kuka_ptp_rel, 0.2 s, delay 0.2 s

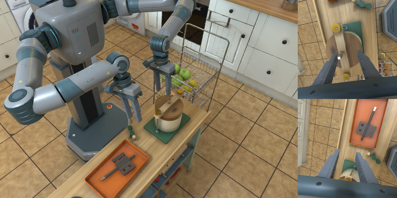R joints 96 38 -85 114 79 -95 -17, 622 -173 316, 31 -6 -95, -95 -4 -31, 46. L joints 104 27 -102 109 -89 78 -11, 594 71 270, 16 -4 -99, -99 5 -16, 56. Torso joints 728. Base. Camera 1048 -582 1090, -43 51 -75, 77 64 0

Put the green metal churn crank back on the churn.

R: PTP_REL {A1 0.65, A2 4.98, A3 -2.67, A4 3.26, A5 -4.03, A6 3.05, A7 -17.37}
L: PTP_REL {A1 -3.05, A2 -4.85, A3 -0.63, A4 1.64, A5 -7.93, A6 0.38, A7 21.89}
